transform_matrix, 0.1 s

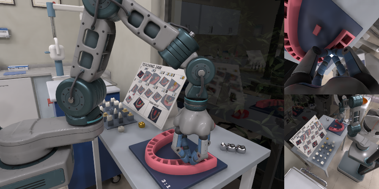R 479 -236 54, 1 0 -100, -19 -98 0, 7, tips 0 -12 157, 12 0 157, 0 14 157, -14 0 157. Base. Camera 142 -542 383, 46 83 -30, 87 -49 0
matrix: 0.982 -0.191 0.006 0.479 -0.191 -0.982 -0.002 -0.236 0.006 0.000 -1.000 0.054; gripper: 0.007; thumb: 0.000 -0.012 0.157; index: 0.012 0.000 0.157; middle: 0.000 0.014 0.157; ring: -0.014 0.000 0.157
base: 0.000 0.000 0.000

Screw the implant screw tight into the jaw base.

matrix: 0.923 -0.386 0.003 0.476 -0.386 -0.923 0.001 -0.236 0.003 -0.002 -1.000 0.055; gripper: 0.000; thumb: 0.000 0.015 0.137; index: -0.026 0.000 0.124; middle: 0.000 -0.025 0.125; ring: 0.025 0.000 0.125
